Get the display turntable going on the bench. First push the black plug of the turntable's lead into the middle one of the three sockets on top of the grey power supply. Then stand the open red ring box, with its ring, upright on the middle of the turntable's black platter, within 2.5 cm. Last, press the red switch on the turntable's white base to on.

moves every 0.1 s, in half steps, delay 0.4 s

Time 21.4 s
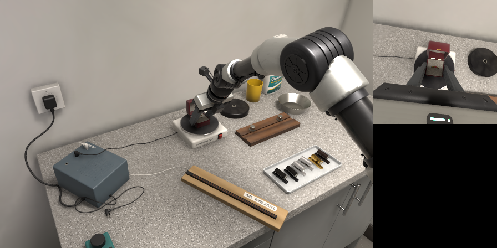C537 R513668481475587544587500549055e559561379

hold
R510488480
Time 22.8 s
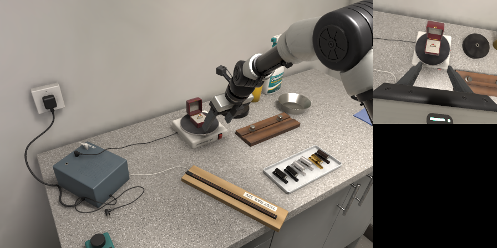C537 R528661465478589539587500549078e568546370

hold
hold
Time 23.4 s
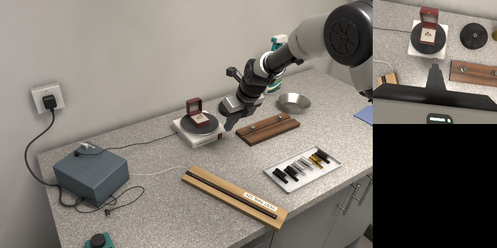C537 R536662461481592534587500549000e571544369

R499538502
R499558502
R499566502
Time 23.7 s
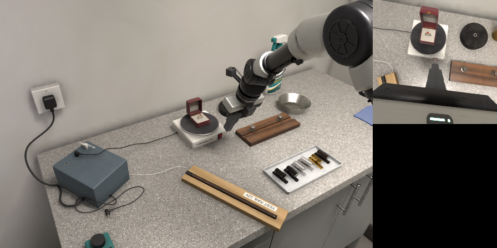C537 R536662461481592534587500549000e571544369

R496562507
R492552514
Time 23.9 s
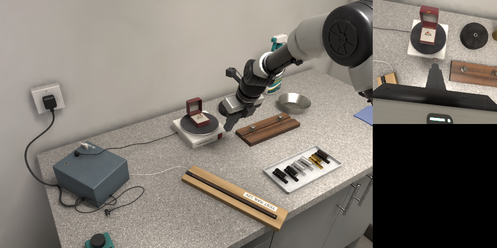C537 R536663461481592534587500549000e570544369

R488532519e484528520
R490516520
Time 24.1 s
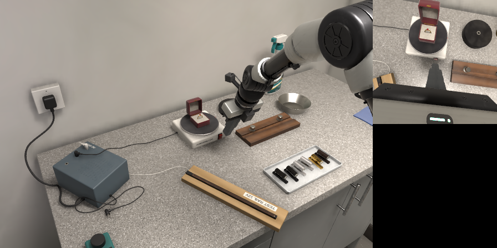C537 R536668461481592533587500549000e570546371

R490504518
R492502514
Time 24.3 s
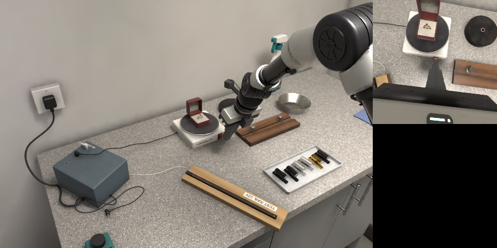C537 R536674462481592534587500549000e569549374

R493500510
hold
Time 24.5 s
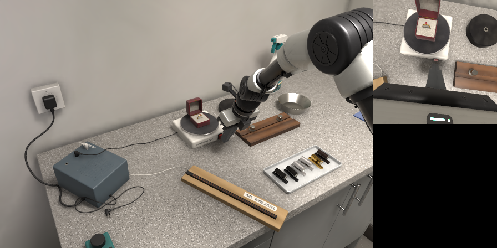C537 R535676463481592533587500549000e568551376

hold
hold
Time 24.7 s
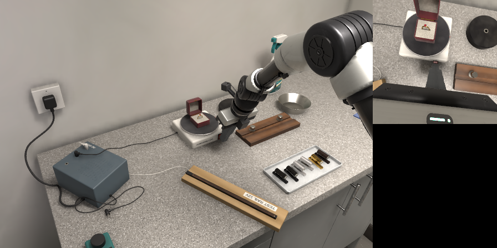C537 R534677465481592533587500549000e567553377

hold
hold
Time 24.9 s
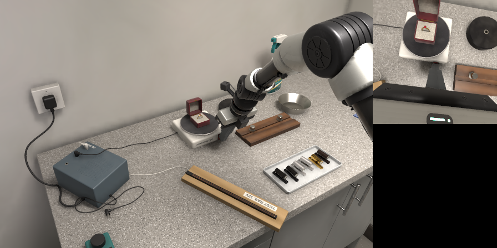C537 R534677465481592533587500549000e567553378

hold
hold
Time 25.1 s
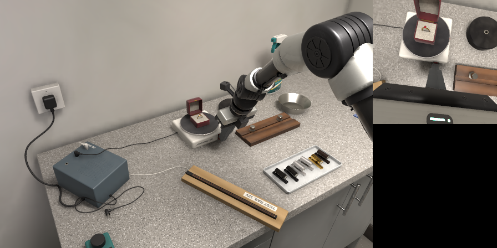C537 R534677465481592533587500549000e566554378

R500500500
R509494484
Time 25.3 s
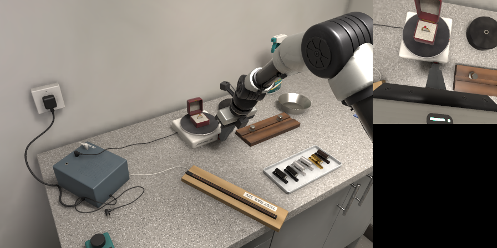C537 R534677465481592533587500549000e566554378

R521482463
R531456445
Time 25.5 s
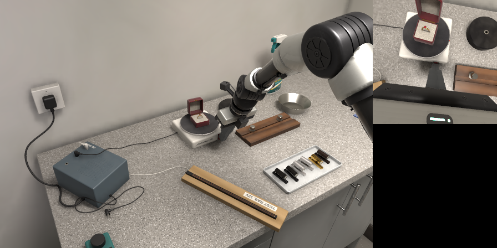C537 R534677465481592533587500549000e566554378

R535430437
R535406439
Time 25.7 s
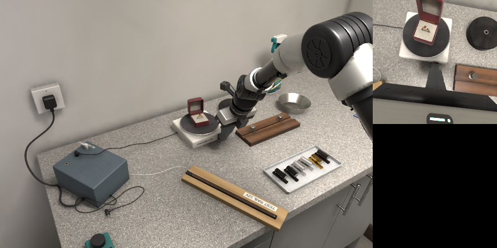C537 R534676465481592533587500549000e566554378

R532394443500500500532
R530388448
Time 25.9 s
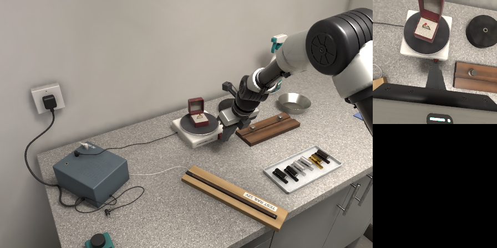C537 R536675462481592534587500549000e568551376

R526392454498500499540
R522408461498500499540
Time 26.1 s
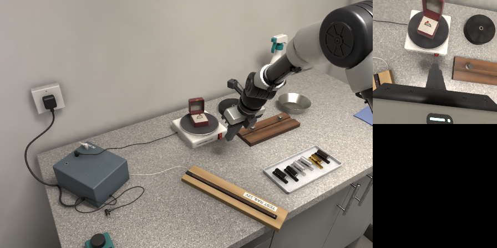C537 R539669457481592534587500549000e571546371

R518428468498500499540
R512456481498500499540
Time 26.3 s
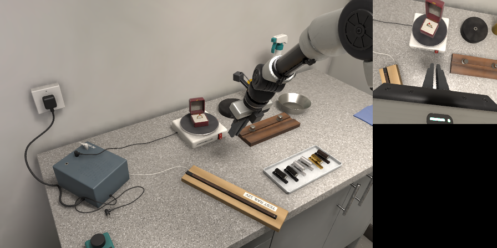C537 R541659452480592535587500549019e574539364

R507478492498500499539
hold
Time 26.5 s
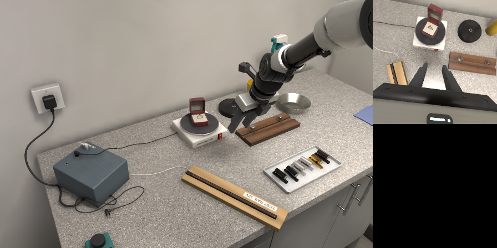C537 R543650448480592534587500549058e577534357

hold
R500500500
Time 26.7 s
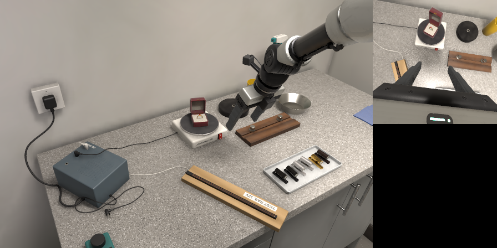C537 R545644446480592534587500549099e580531352

hold
hold
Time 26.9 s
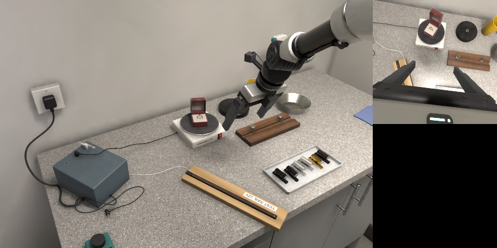C537 R545643445480592534587500550127e581530350

hold
hold
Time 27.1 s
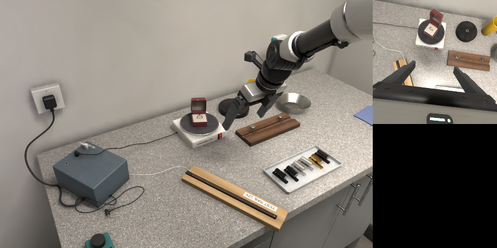C537 R545643445480592534587500549128e581530350

hold
hold
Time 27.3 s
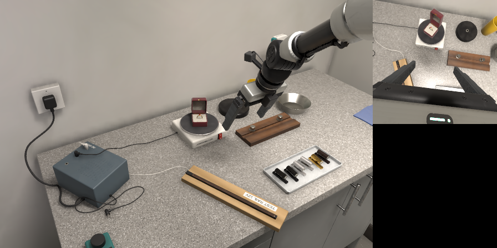C537 R545643445480592534587500549128e581530350

hold
hold
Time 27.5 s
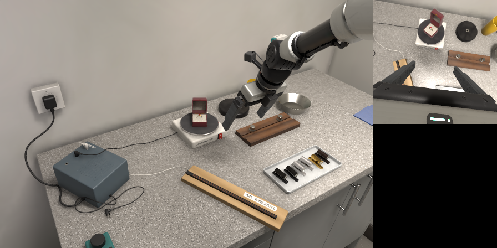C537 R545643445480592534587500549128e581530350

hold
hold
